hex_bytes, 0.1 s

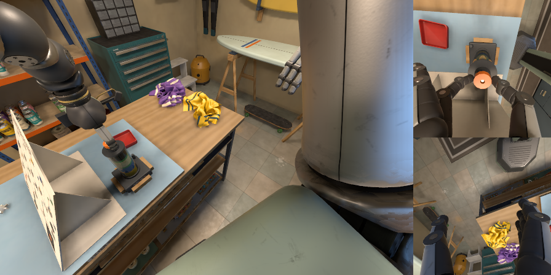R 288 216 425, 0 100 0, -87 0 -50, 126, tips 0 -75 145, 23 74 147, 0 74 147, -23 74 147. L -297 345 291, 0 100 0, 75 0 -67, 31, tips 0 26 145, 23 -100 132, 0 -23 147, -23 -102 129. Base. Camera 578, 0 75 66, 100 0 0

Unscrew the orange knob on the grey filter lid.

8008008008008008000008008008008008008008008008008008008008038088057FD80056ADF180080080080080080080082C7ED80081280C800800800
